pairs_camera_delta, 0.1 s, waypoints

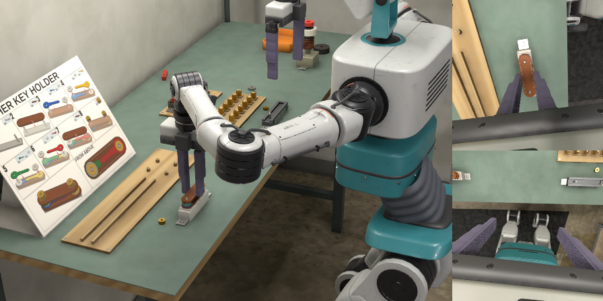R 146 -213 1857, 3 88 47, 50 -42 75, 128. L -77 88 1750, 3 88 48, 92 17 -36, 25. Base. Camera 963, -3 -88 -47

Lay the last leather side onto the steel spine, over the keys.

R: position x=+0 y=+0 z=+0 | L: position x=+0 y=+2 z=+1 rotation rx=-0.1 ry=-0.1 rz=-0.2 grip=-10 | base forward=-1 left=+0 turn_left=+0.0
